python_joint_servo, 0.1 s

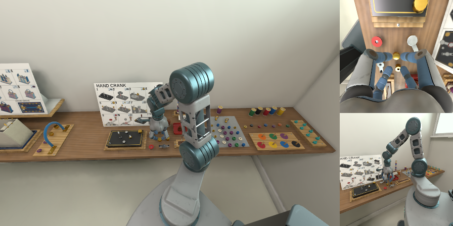R joints 69 -63 10 133 0 37 81, 401 -183 63, 0 0 -100, 6 -100 0, 37, tips 0 -28 157, 28 0 157, 0 28 157, -28 0 157. Torso joints 567. Base. Head -43 45. Camera -1 108 742, 52 -48 -71, -68 -73 0
arm.servo_j([1.201, -1.100, 0.175, 2.319, -0.001, 0.649, 1.408])
arm.gripper.move(0.037)
arm.move_thumb(0.000, -0.028, 0.157)
arm.move_index(0.028, 0.000, 0.157)
arm.move_middle(0.000, 0.028, 0.157)
arm.move_ring(-0.028, 0.000, 0.157)
torso.move(0.567)
base.move(0.000, 0.000, 0.000)
head.move(-0.753, 0.785)

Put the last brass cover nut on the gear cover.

arm.servo_j([1.207, -1.110, 0.257, 2.332, -0.001, 0.551, 1.411])
arm.move_index(0.028, 0.000, 0.158)
